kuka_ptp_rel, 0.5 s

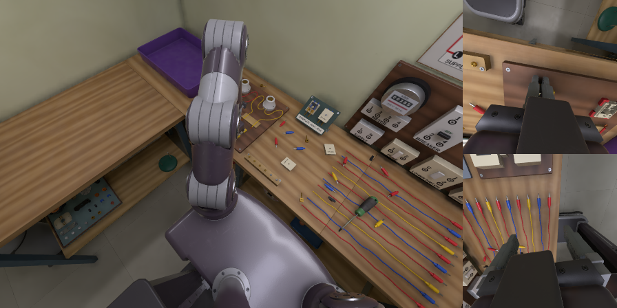R joints 40 13 22 100 0 44 42, 348 -428 172, 1 0 -100, -99 -13 -1, 94. L joints 37 32 24 111 2 13 142, 326 386 14, 1 0 -100, -1 100 0, 9. Torso joints 688. Base. Camera -12 47 732, 34 34 -88, 71 -70 0

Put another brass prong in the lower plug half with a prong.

R: PTP_REL {A1 0.01, A2 0.05, A3 -0.01, A4 -0.05, A5 0.00, A6 0.02, A7 -0.01}
L: PTP_REL {A1 -4.02, A2 -6.44, A3 -1.01, A4 4.51, A5 -0.46, A6 2.95, A7 -5.71}
L: GRIP(17.5)
